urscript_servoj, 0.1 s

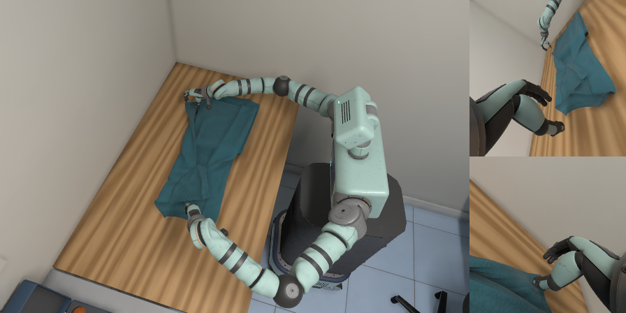R joints 73 54 -51 62 52 -58 67, 761 -360 887, 28 -8 -96, 92 -26 29, 37, tips 12 15 105, 18 64 105, 4 64 105. L joints 71 74 -41 87 127 -72 -24, 612 273 991, 25 -4 -97, -41 90 -14, 44, tips 13 -11 105, 18 -67 105, 3 -68 106. Torso joints 176. Base. Camera 449 698 2061, 4 -55 -83, -99 -15 5
servoj([1.2725, 0.9346, -0.8841, 1.0825, 0.9134, -1.0165, 1.1635]) # right
rq_move(139) # right
set_thumb([0.012, 0.015, 0.105]) # right
set_index([0.018, 0.064, 0.105]) # right
set_middle([0.004, 0.064, 0.105]) # right
servoj([1.2376, 1.2841, -0.7110, 1.5169, 2.2105, -1.2573, -0.4137]) # left
rq_move(117) # left
set_thumb([0.013, -0.011, 0.105]) # left
set_index([0.018, -0.067, 0.105]) # left
set_middle([0.003, -0.068, 0.106]) # left
set_torso([0.176])
set_base([0.000, 0.000, 0.0000])

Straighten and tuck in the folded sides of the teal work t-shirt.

servoj([1.3409, 0.8402, -0.8945, 0.9278, 0.9839, -1.0630, 1.1069]) # right
rq_move(130) # right
set_thumb([0.013, 0.013, 0.105]) # right
set_middle([0.004, 0.065, 0.105]) # right
servoj([1.2368, 1.2858, -0.7102, 1.5191, 2.2113, -1.2566, -0.4134]) # left
set_thumb([0.013, -0.011, 0.104]) # left
set_base([0.000, 0.000, 0.0004])
